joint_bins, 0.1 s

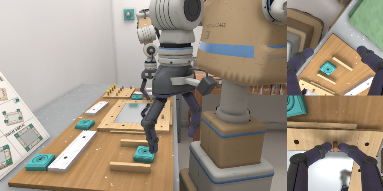R joints 92 39 -115 126 -69 -13 12, 285 -257 54, 0 0 -100, -96 30 0, 11, tips 0 -14 146, 0 13 146. L joints 118 51 -120 114 -75 12 -6, 356 349 170, 0 0 -100, 91 41 0, 80, tips 0 48 146, 0 -48 146. Torso joints 526. Base. Camera 465 691 374, -14 -94 -30, -99 16 -3

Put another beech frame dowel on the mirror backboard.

129 128 129 129 127 129 129 23 128 128 128 128 128 128 128 128 128 128 128 128 128 162 128 128 128 128 128 128 128 128 128 128
